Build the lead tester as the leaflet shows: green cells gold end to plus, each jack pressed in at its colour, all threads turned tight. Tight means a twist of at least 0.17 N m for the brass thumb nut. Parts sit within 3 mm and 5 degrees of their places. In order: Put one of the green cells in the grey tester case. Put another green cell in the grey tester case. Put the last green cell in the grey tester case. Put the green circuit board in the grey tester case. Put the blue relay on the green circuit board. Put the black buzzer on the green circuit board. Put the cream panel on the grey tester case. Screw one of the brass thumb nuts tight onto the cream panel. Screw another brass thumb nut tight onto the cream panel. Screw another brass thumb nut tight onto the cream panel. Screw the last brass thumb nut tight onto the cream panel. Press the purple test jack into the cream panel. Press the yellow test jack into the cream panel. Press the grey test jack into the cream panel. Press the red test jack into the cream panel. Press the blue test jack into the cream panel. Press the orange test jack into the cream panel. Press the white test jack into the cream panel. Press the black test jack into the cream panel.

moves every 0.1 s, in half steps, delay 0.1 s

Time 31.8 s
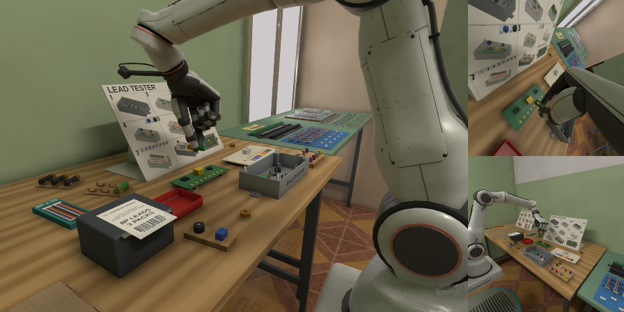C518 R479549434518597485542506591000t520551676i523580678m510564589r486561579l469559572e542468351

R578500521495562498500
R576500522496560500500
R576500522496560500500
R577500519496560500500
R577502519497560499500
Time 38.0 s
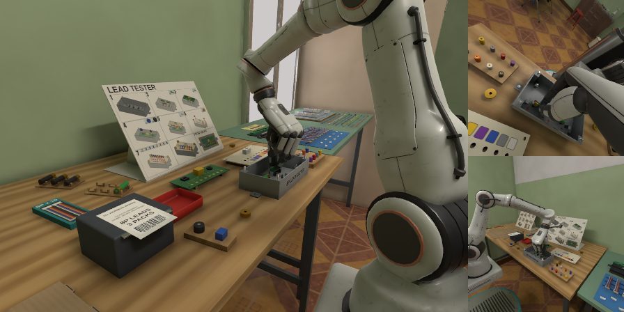C518 R534569449484598508583518446000t521557677i524575679m509562596r486558586l470557577e553470366

R499514498t501506498i501494498m500500501l501500501
R500516500
R500518500m500500501r500500501
R499520498t501506499i501494498m500500501
R499520498
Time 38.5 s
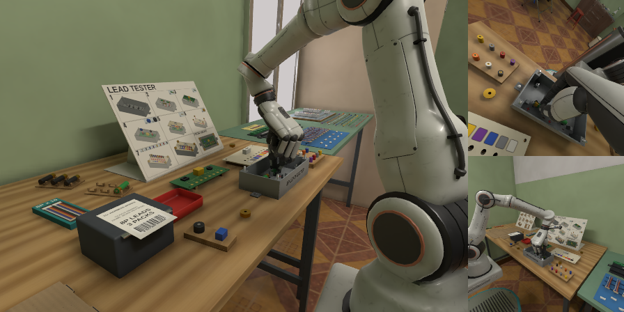C518 R535570449484598508582518446000t521558676i524574678m509562597r486558587l470557578e553470366

hold
hold
R499502498t501506498m500500501l500500501
R497482499r500500501
R497452499499496498500t500502499i500498499m500500503r500500502l501499502
R494424497499488498500t500494500i499506500m500500505r500500503l500500502
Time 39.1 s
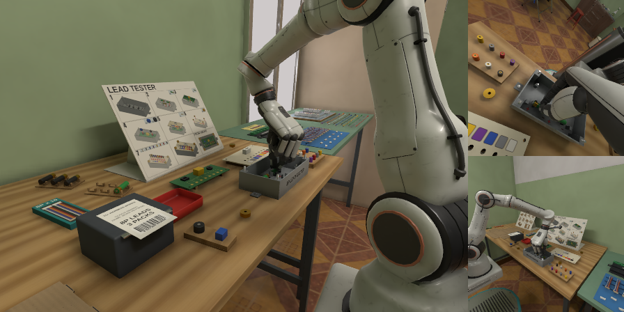C518 R534568449484598507583517447000t521559676i524574678m509562598r486558588l469557579e554469365

R478426494497468499500t500489500i498511500m500500507r500498504l500500502
R461444492496450497500t500490500i498511500r500499504l500500502
R448464488495440496500l500500502
R440478487495438496500r500501502l500500502
R438490486496440497500i500501500
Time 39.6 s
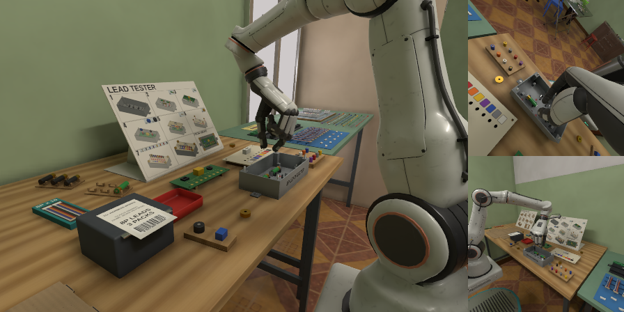C518 R525552446485599498597514483005t521547676i522585678m509562606r486557593l469557582e552468359

R437496485498440497500l501499501
R437498485498440497500l501499501
R437498485498440497500
R437498485498440497500l500499501
R436500483501440497500
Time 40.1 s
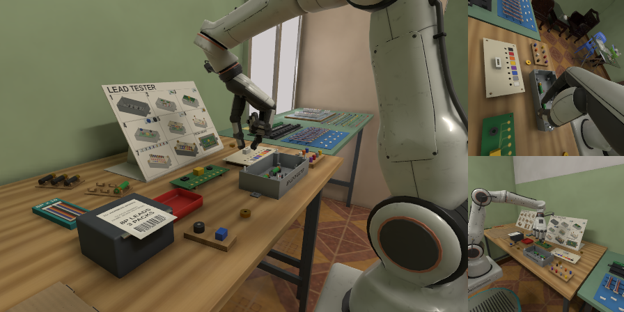C518 R506551441495599487589510545005t521547676i522586678m509562606r486557594l470556584e550467353

R437500482501440497500
R437498482501440497500
R436498483501440497500
R435498481503440496500
R435498481503440498500
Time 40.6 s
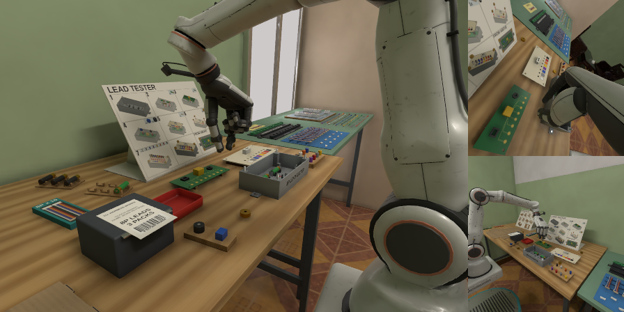C518 R490552437507599487555507583005t521547676i522586678m509562606r486557594l470555585e550466348

R439498481503442498500
R439498481503440498500
R437498480504440500500
R438498479503440501500
R439498481504440500500
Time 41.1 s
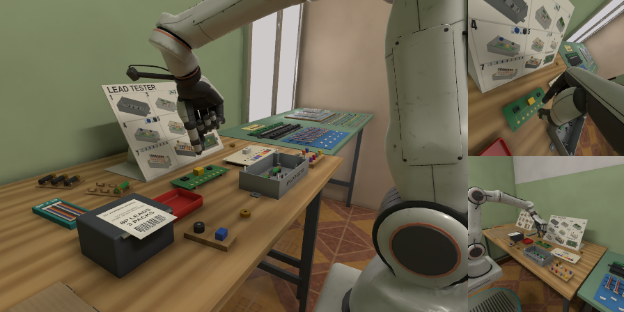C518 R473551432517598497501503600005t521547676i522586678m509562606r486557594l470555585e552465344

R439498481505440502500
R438498479505440502500
R441498480504440503500
R441500480505440504500
R442498482505440504500
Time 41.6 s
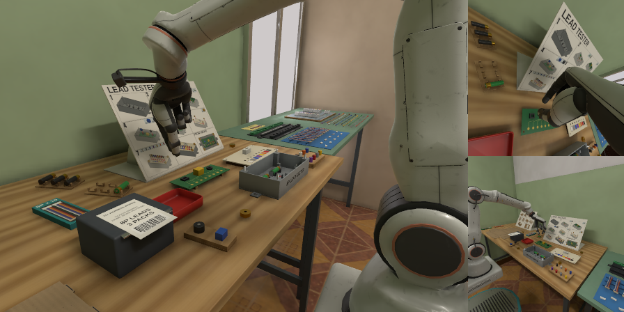C518 R456551428517598511446500584005t521547676i522586678m509562606r486557594l470555585e554464342

R444498481505440504500
R447498483505444504500
R450498484503446505500
R451500486501450506500
R455504488501454506500
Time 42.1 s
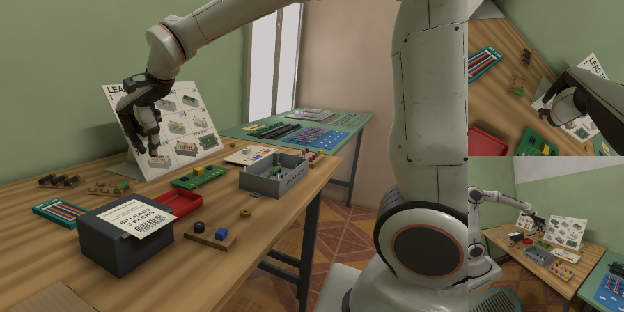C518 R440552423508597523410497543005t521547676i522586678m509562606r486557594l470555585e552465344

R457512489501458506500
R455526488501470506500
R460536490500482504500
R477538495
R492530498
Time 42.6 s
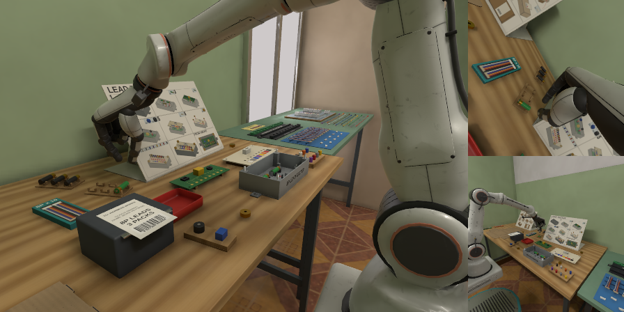C518 R428558420499597526401495514005t521547676i522586678m509562606r486557594l470555585e545467349

R500514500
hold
R503498501
hold
hold
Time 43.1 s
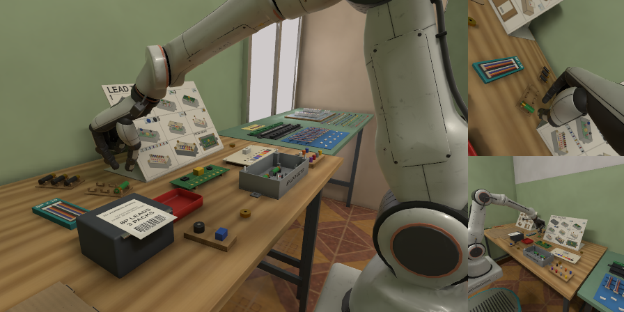C518 R427561420498597525401494515005t521547676i522586678m509562606r486557594l470555585e544467349

R502498499
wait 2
R502514487
R503530476500498500500
R504542477
R503542485498498501500
R502536492
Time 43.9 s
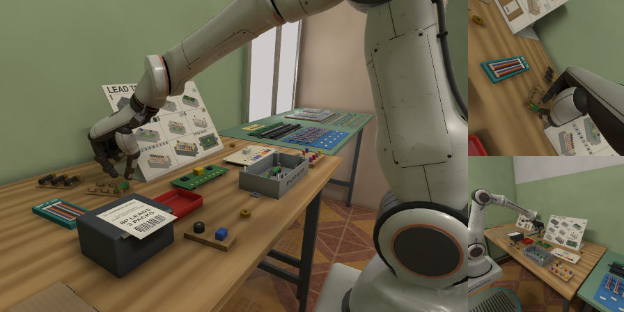C518 R427569416498597525401494514005t521547676i522586678m509562606r486557594l470555585e543467349

R501522497
R502510499
hold
hold
Rt500502500i500498500
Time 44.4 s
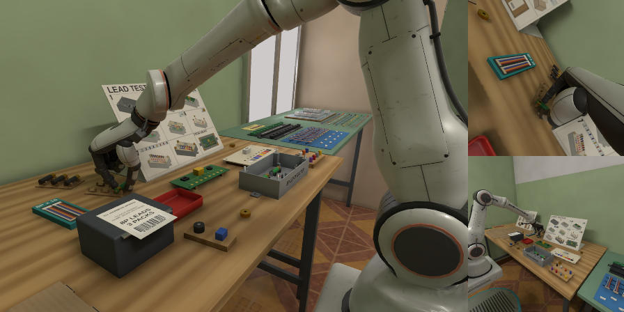C518 R427573415497597524401494513005t521547676i522586678m509562606r486557594l470555585e542468350

Rt500504500i500496500
Rt500504500i500496500
Rt500504500i500495500
Rt500501499i500498499
Rt501505498i501495498m500500497r500500498l501501498
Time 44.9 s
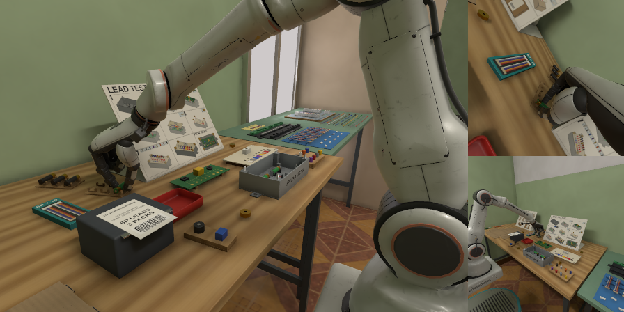C518 R427573415497597524401494513001t521550677i522582679m509562606r486557594l470555585e542468350

Rt501509497i501492497m500499495r500500496l501501496
Ri501492497
Rm500500495r499500496l501501496
Rm500500495r499500496l501501496
Rt501509498i501492498r500500496
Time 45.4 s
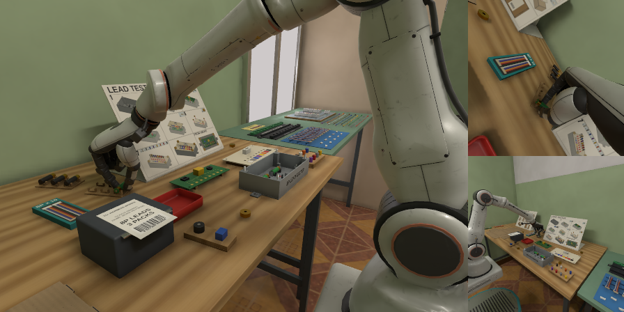C518 R427573415497597524401494513000t521550676i523581677m509562598r486557588l470557579e542468350

Rm500500496r500501496l500501497
Rm500500496r500501496l500501497
hold
Rm500500496r500501496l500501497
R503490501e500492500
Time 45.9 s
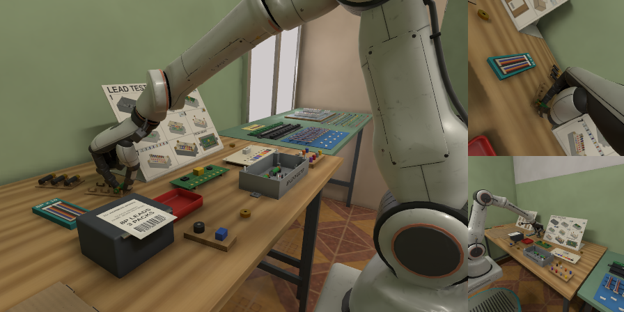C518 R427573415497597524401494513000t521551676i523581678m509562593r486558582l470558574e542468350

R503474501m500501497r499502497l500501498e500476500
R502458499e502462499
R502448499m500501498r499502499e503456498
R502448499e503456498
R502452499e502458499
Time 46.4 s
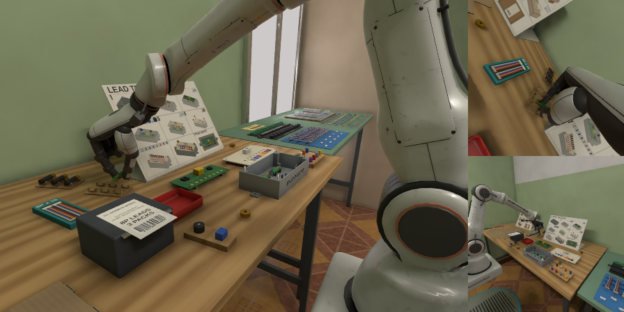C518 R427562415497597524401494513001t521551676i523582678m510564589r485560580l469559572e543458349

R502458499e500458500
R502456499e500458500
R503456501e500458500
R503464501e498460501
R502482499e495470503
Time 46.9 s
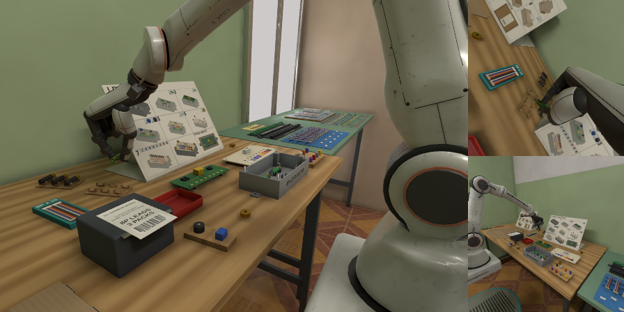C518 R427551415497597524401494513001t521551676i523582678m510564589r485561580l469559572e543447349

R502496499
hold
hold
hold
R504496500501502502500
R515496503501512502500t501513496i502488496
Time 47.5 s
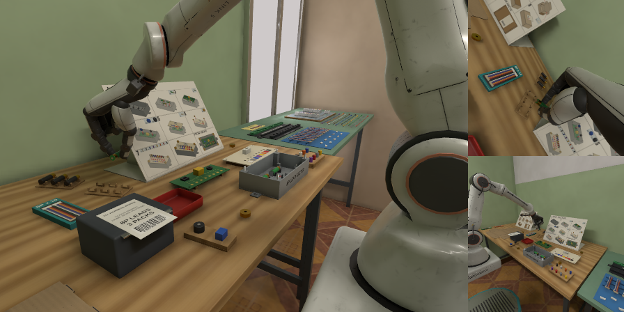C518 R427551415497597524401494514001t521551676i523582678m510564589r485561580l469559572e542445349

R527498503501522502500i502487496
R531498503501526502500t501515495i502486495
R531498503500528500500
R531498506500528500500
R531498506503528501500
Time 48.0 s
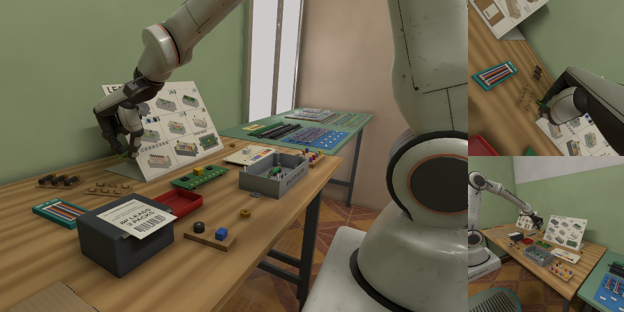C518 R434551416501597524406492535000t521551676i523581678m510564589r485561580l469559572e547443346

R535498506503530501500
R537496505502532499500
R539498508502534499500
R546500509503542501500
R556500510503552501500
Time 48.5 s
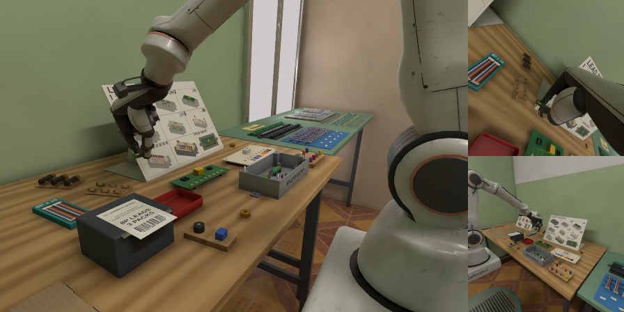C518 R444551418507597524421491561000t521551676i523581678m510564589r485561580l469559572e550442343

R564498513503558501500
R567498513504560500500
R569498512503562498500
R569500512503562498500
R567500513503562498500
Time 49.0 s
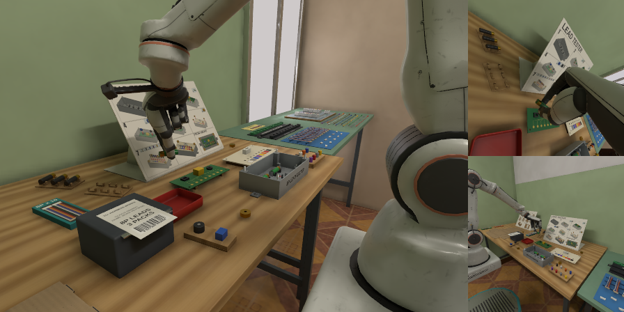C518 R462551421517597519465488593000t521551676i523581678m510564589r485561580l469559572e550442342

R568500515503562496500
R570502514502562495500
R570500514503562496500
R570502514503562496500
R570502514502562495500
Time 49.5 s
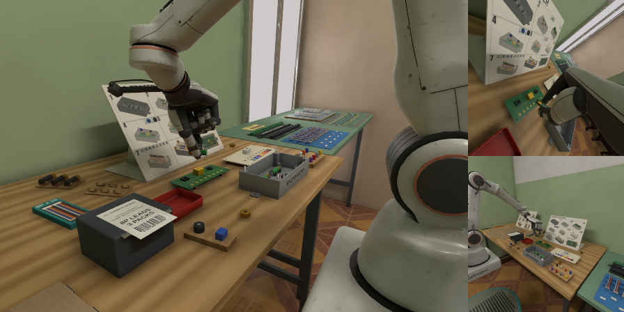C518 R480551425525596510522485596000t521551676i523581678m510564589r485561580l469559572e543444346

R570502514502562495500t502514496
R570500514502562495500
R570500514500562496500
R570502514500562496500
R571502513499562494500
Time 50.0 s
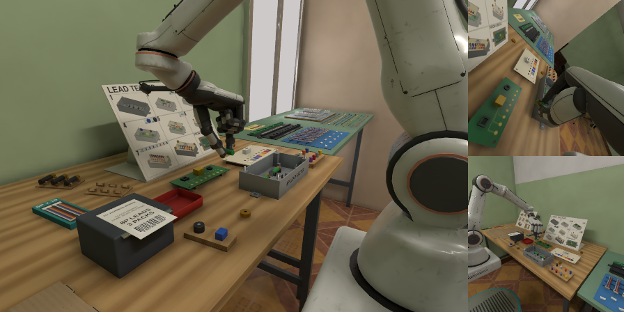C518 R499551428528596495571482569000t521551676i523581678m510564589r485561580l469559572e537448354

R571502513499562494500
R572500515499562494500
R574500514499560494500
R573502512498560497500
R573502512498562497500
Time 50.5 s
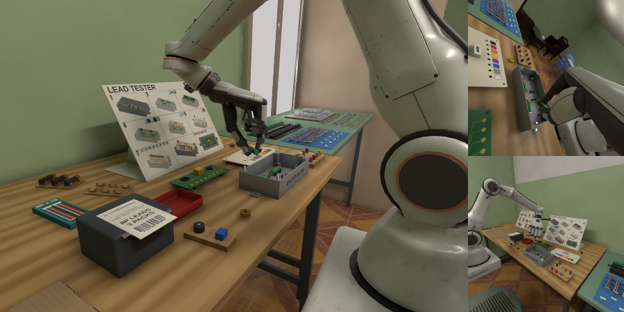C518 R518551432525595480596479519000t521551676i523581678m510564589r485561580l469559572e537452367

R571504513497560495500
R569510512497558495500
R561518512498554497500
R548524508498546497500
R531526503498536497500
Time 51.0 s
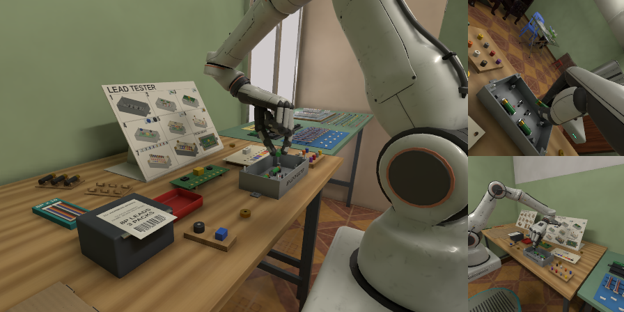C518 R535554435513594469591476466000t521551676i523581678m510564589r485561580l469559572e541458380

R516528500499524498500
R507520501499514498500
R502508499
hold
hold
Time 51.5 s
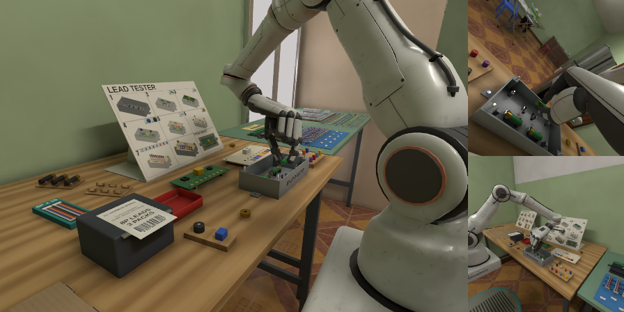C518 R538560435509593466584474452000t521551676i523581678m510564589r485561580l469559572e542461385

hold
hold
Rt503515496i502487496
hold
hold
hold
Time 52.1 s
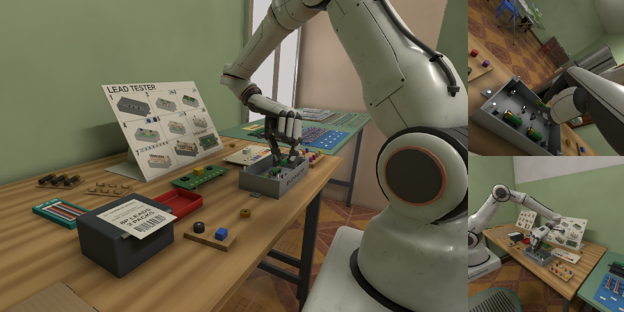C518 R538560435509594466584474452000t522552677i522582678m510564589r485561580l469559572e542461385

R498514501503506501500
R497532504503512498500
R497542504503512498500
R497542502503508498500
R498532501
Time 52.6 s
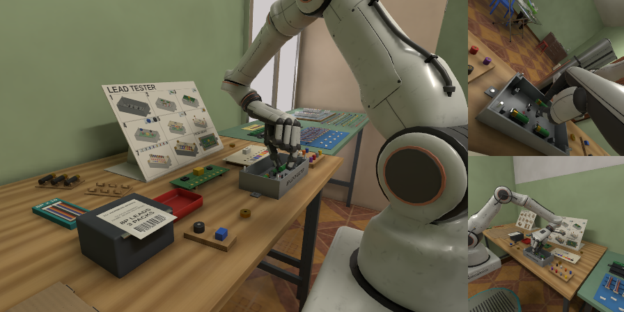C518 R537567436508594467580474446000t522552677i522582678m510564589r485561580l469559572e541465389

R500522500501502502500t501510497i502489497
Rt500504499i500496499
R501502497t500499500i500501500
hold
Rt501498500i500501500
